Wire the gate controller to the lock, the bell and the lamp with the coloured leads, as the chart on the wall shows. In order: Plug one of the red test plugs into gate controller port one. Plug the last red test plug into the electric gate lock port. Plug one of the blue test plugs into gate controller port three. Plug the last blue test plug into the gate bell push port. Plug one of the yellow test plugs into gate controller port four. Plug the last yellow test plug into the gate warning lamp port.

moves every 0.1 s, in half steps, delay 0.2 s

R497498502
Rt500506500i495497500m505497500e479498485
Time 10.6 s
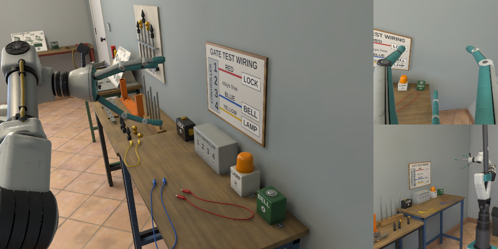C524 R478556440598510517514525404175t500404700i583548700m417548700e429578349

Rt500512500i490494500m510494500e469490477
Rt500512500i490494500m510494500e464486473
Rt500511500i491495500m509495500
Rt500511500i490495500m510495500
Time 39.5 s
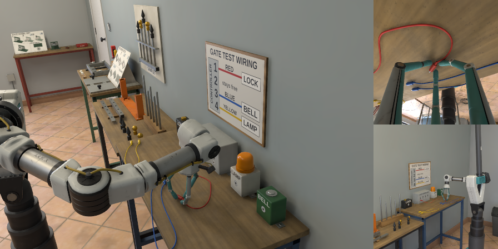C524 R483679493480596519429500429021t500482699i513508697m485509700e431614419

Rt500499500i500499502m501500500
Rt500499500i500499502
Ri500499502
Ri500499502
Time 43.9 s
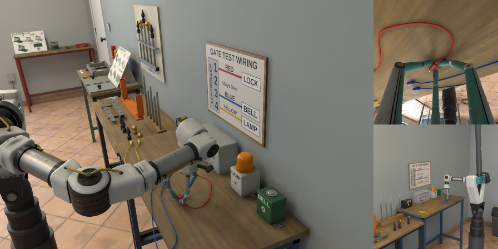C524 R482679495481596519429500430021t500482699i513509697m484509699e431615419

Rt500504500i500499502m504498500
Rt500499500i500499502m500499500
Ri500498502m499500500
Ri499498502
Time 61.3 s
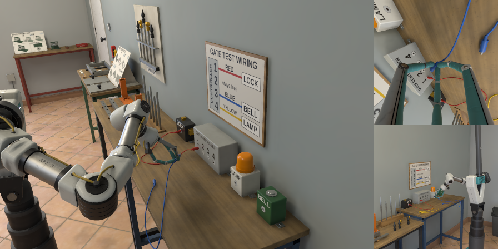C524 R479662537555577531424531557006t500489699i507506697m498508697e432625427

R557520537515546552500t500526489i477483487m519479487
R555520534509542551500
R550518530505536544500
R542518525500528533500
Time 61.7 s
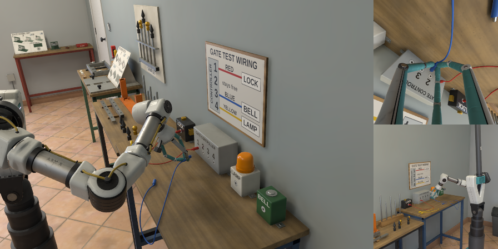C524 R489667544542586529440503580006t500489699i507506697m498508697e436628440

R530514517500518519500
R516506511
R507502503
R501498502i477482487m518478487
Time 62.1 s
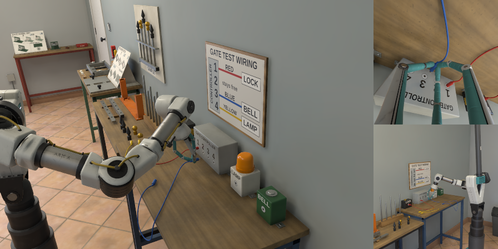C524 R496671548526594524456489589006t500489699i507506697m498508697e439626453

hold
hold
hold
hold
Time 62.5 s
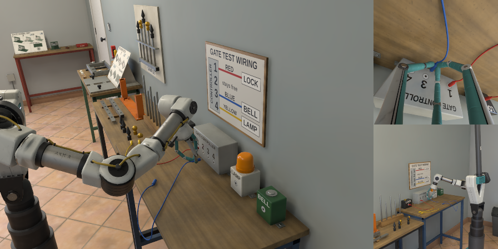C524 R497671548526594524457489590006t500489699i507506697m498508697e439626454

hold
R505498504
R513498506500498500500
R523498509
R525498510500498500500
R524496511m518477487
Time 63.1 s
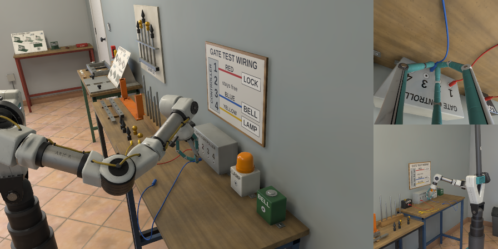C524 R498672549525594524457489590006t500489699i507506697m498508697e439626455

R521496510
R518496510
R515496509
R514496507501500497500
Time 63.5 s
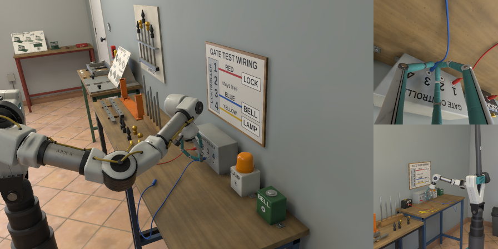C524 R503671550525594524456489589006t500489699i507506697m498508697e440625458

R514496507
R513494509501500494500t500529487i473480484m521474485
R513494509503500493500t500533485i468478481m524472482
R511492510503502493500t501536483i464476478m526470480
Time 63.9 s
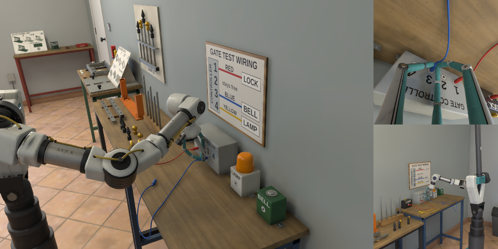C524 R505671551525594524456489589006t500489699i508506697m499508697e440624460

R510492508503502493500
R509494511503500493500t501536483i464477478
R504498510t501536483
R504498507
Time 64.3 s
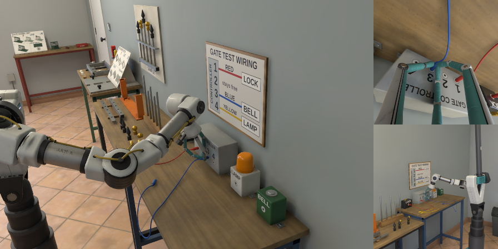C524 R506671552528593525457489589006t500489699i508505697m500507697e440624460

R505498504502500496500
hold
R505496504
Rt501536483m525469480
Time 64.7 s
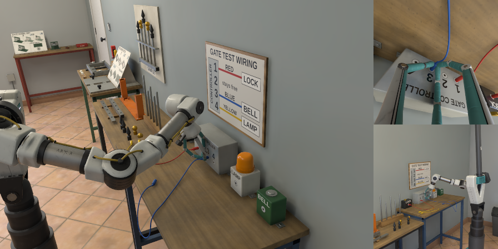C524 R506671552529592525456489589006t500489699i507505697m499507697e440625459

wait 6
R502496503t501536483m524468480
R499498503500500500500t501528488i472482485m522482486
R498498501t500510497i490494496m506491496
Rt500499500i501500500m499500500
Rt500499500i501500500m499500500
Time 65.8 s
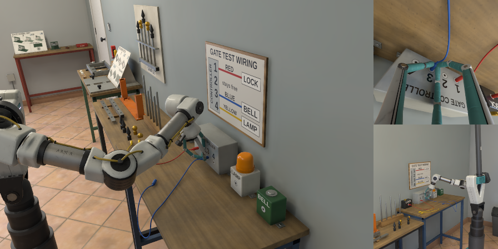C524 R506671552529592526456489589006t500489699i507506697m499507697e440625459

Rt500499500i501500500m499501500
Rt500499500i502500500m498501500
Rt500495499i505502500m493503500
Rt500494499i508503501m489502501
Rt500496500m487502502
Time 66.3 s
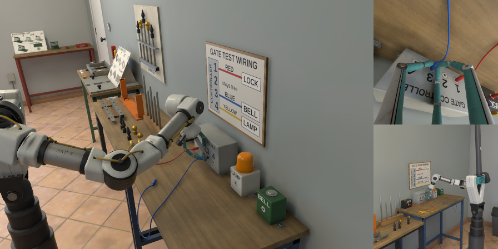C524 R506671552529592526456489589012t500485699i510507697m497509697e440625459

Rt500500501i505502502m484501504
Rt500501501m483501504
Ri503500502m481501504
R499494503m481501503
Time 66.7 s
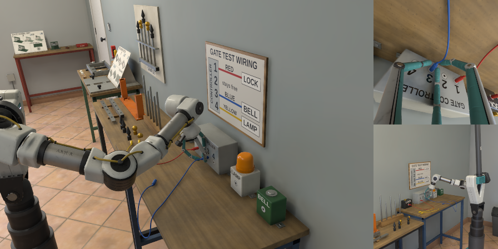C524 R505671552529592526456489589021t500481699i517510699m493509697e440625458

R498490501m480501503
R494484499i500499500m479502503
R481474493499500498500m479502503
R467462486500496493500
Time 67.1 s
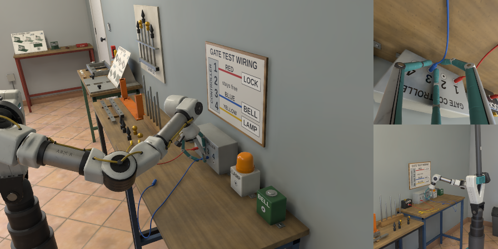C524 R505671551529592526456489589024t500481700i518510700m488509699e440625458

R449458476499484479500i500499500m484502502
R433460467496472464500i499499500m493502501
R418468457492462450500i499500499m510500499
R406474453486456445500i499500499m514499498
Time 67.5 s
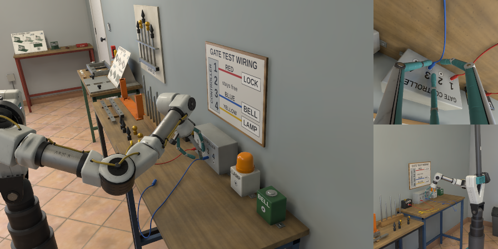C524 R500666549535590527451493587036t500481700i518510700m468511702e439625453

R396478448478452447500m513498498
R391482444469448456500
R390488440462444474500
R395494439458440494500e483456433
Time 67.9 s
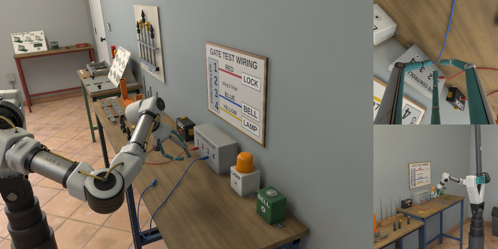C524 R486661540554578531432519571027t500481700i517509699m482510700e435626434

R406500442460440516500
R419506447464442533500
R435514454471444547500
R447520462478446555500
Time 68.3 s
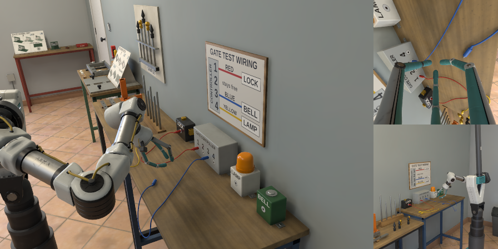C524 R468661530546583531414534538026t500481700i517509699m483510700e431620422

R461526473487452554500
R473530480493462545500
R482526487497476528500
R490520495
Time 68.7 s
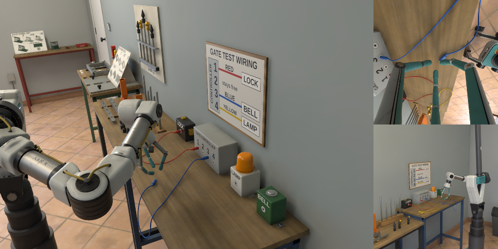C524 R457665523511595528401509506026t500481700i517509699m483510700e430617419

hold
R497504502
hold
hold
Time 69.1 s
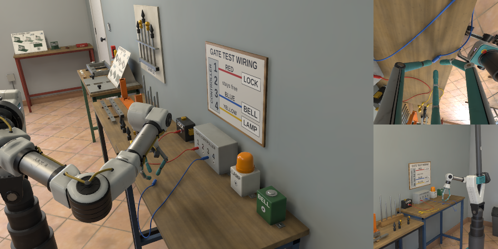C524 R455669522500596528400500498026t500481700i517509699m483510700e430619419

hold
R497500502500506500500
R494504502500512500500
R492510503500522500500
R492514503500530500500
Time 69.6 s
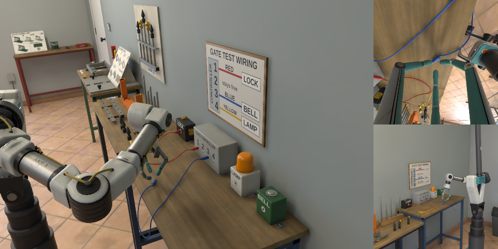C524 R455669522500596528400500500026t500481700i517509699m483510700e430619419

R492522503500534500500
R494530502498530501500
R494540502500520500500
R496544500500510500500
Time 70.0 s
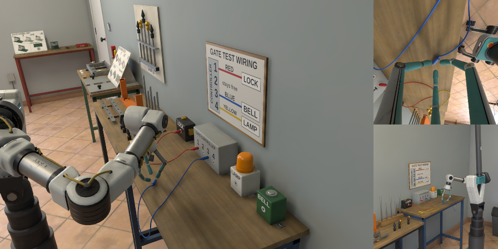C524 R454672522505596527401500517026t500481700i517509699m483510700e429621419

R498536501
R498522501
R498510501
Rt500503500i501500502m503498500
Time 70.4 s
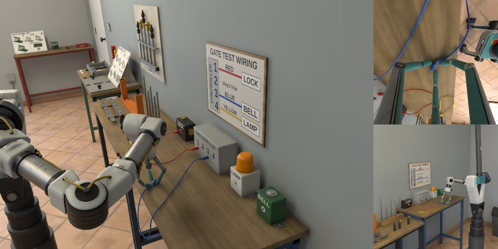C524 R454679522506596527403500523025t500481700i515509698m483510700e428624418

R499508503t500505500i500500502m505497500
Rt500505500m505497500
Rt500505500i501499503m505497500
Rt500501500i501499503m501500500
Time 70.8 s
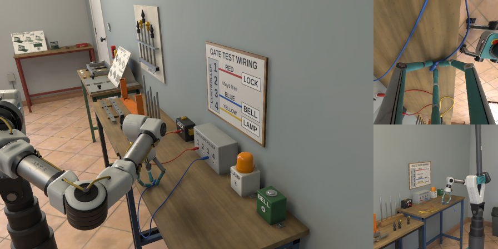C524 R454679522506596527403500523017t500485700i512508697m487508700e427624418

Ri500499502
Ri500498502
Rt500502500i503500502m502498499
Rt500508498i496496499m511493496
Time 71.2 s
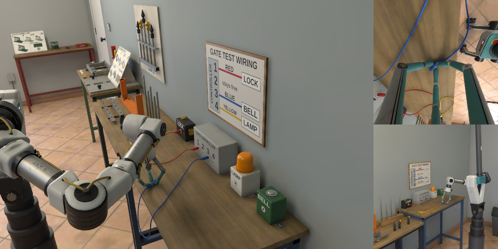C524 R454679522506596527403500523015t500486700i509507698m488508700e427624418

Rt500515495i488492495m519488492
R498504504t500519492i482488491m521486490
R498498504i483488492m515487492
R497490502m512486493
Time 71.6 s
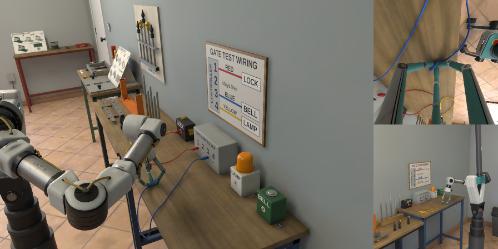C524 R454680522507596527403500523008t500487699i507506697m495507698e427624418

R498478504t500517494i484487492m511486494
R497468502t500515495i488489494m508488495
R498464501t500512496i492493496m510491495
R498468501
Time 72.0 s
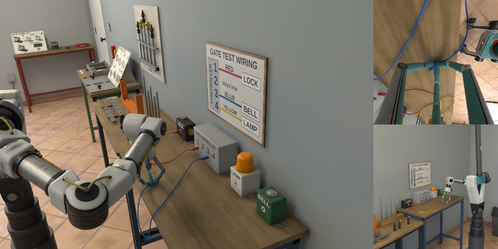C524 R454678522506596527403500523006t500488698i506506697m495506698e428624418

R498476501
R497484502
R497490502
hold
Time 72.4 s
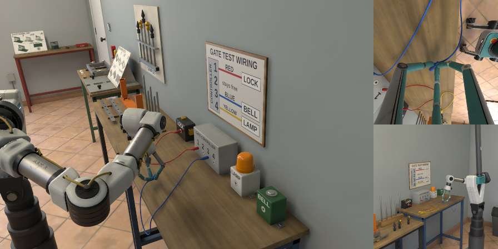C524 R454673522506596527403500523007t500488699i507506697m496507697e429622418

R498496501
hold
hold
hold
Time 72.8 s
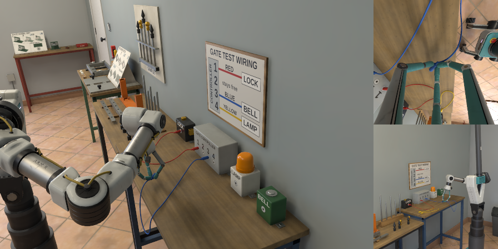C524 R454673522506596527403500523007t500488699i507506697m496507697e429621419

R498494501t500519493i483488492m517486491
R499486498t500524490i477484488m523482487
R505472492497504492500i476484488m524482487
R511460481496510483500t500524490m523482487
R526454462497518469500
R542454443496526460500
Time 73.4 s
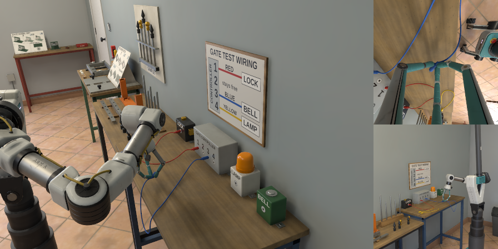C524 R455670521509596526403502524006t500488698i506506697m497507697e429621418

R557462426496530453500
R568472416498532452500t500525489i475483486m524480485
R574482412500532452500t500524491i476484488m522481487e450472425
R578490410502532458500i477484488
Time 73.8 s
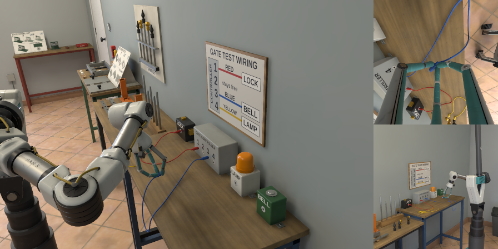C524 R464663511534592521411524538006t500488698i506506697m497507697e426615411

R582494409502530466500
R585498410504528473500
R590502411504528481500
R592504413504528488500
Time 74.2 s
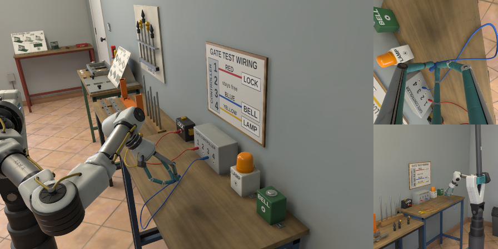C524 R480661495557581514427543553006t500488698i506506697m497507697e418612400

R594506414503528498500
R596508417502526503500
R600510419501528509500
R601512424499528513500
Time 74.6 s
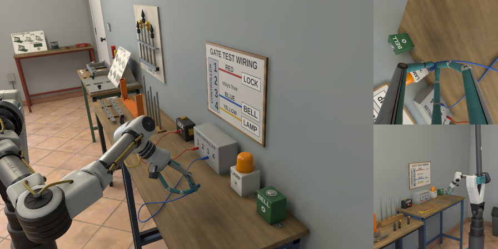C524 R496662479563577506439545565005t500488698i506506697m497507697e413611395

R605516430495530518500e541502542
R607518437491530520500t500526489i475483486m525480485
R607522448487532518500t500529487i471481483m529478482
R599524462486530516500t500532485i467479480m532476479
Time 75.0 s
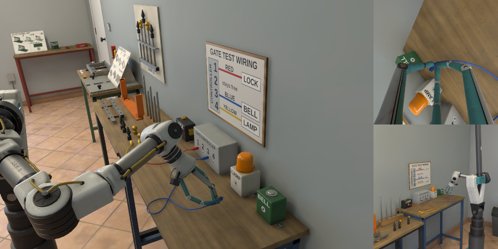C524 R514665465557582495447541574005t500488698i506506697m497507697e416611398

R582524480486524511500t500534484i465477478m534475477
R564522492488518508500t500533485
R540514500i465477479
R524508504
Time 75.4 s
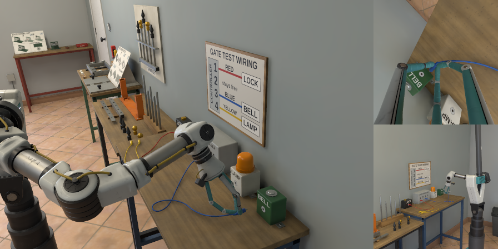C524 R530670458546587481455541579005t500489698i506506697m498507697e427612412

Rt500526489i473482485m526479484
R502498503499500498500t500523491i477484488m522481487
hold
hold
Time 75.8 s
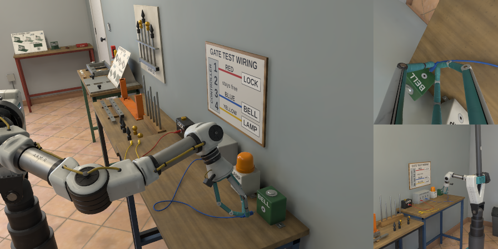C524 R535672458545587477457543580005t500489698i506506697m498507697e431612419

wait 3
R505498504
R513498506
R521496508
R525496510
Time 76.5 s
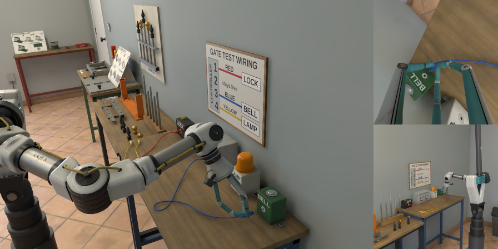C524 R535672458545586477458543580005t500489698i506506697m498507697e432613419

R524496511
R522496512
R518496510
R515496509
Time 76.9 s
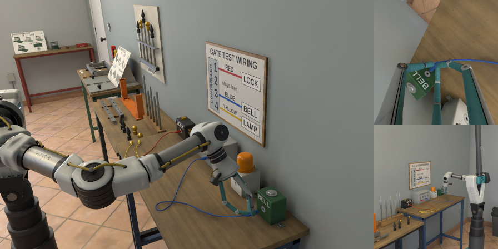C524 R540672459545586477458543580005t500489698i506506697m498507697e434612423

R513494509501500497500
R512494511
R512492511501498494500t500525490i474483486m523480486
R512492511t500528488i469481483m527478483
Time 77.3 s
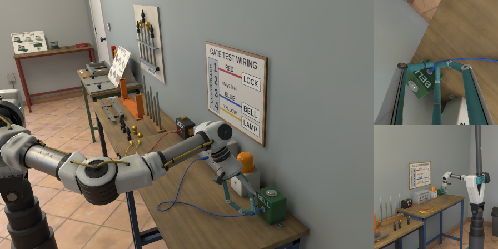C524 R542672460545586477458543580006t500489698i507506697m499507697e435612426

R510492512501496494500t500532486i464478479m530476480
R509492513t500533485i462478477m530475479
R507496515502496496500i462479478
R507498515502498496500m531475478
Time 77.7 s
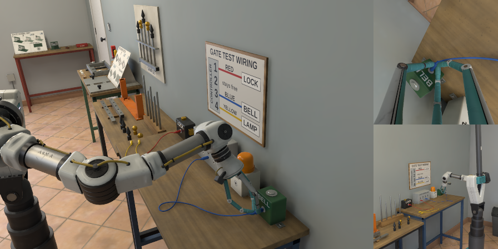C524 R544671461546586477458544580006t500489698i508505697m501507697e436612427

R508500512
R504498507t500528488i468481483m526478483
Rt500523491i474484487m520481487
Rt500518494i481488491m513485491
